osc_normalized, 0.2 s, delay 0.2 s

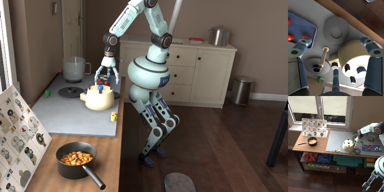R -108 -499 129, -1 -5 -100, 60 -80 4, 136, tips 0 -76 147, 66 38 147, -65 38 147. Base. Camera 931 -1665 694, -50 77 -39, 82 57 9

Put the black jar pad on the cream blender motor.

[0.016, 0.031, -0.124, 0.010, -0.001, -0.113, -0.91, 0.000, 0.000, 0.000, 0.000, 0.000, 0.000, 0.000, 0.000, 0.000, 0.000, 0.000, 0.000]
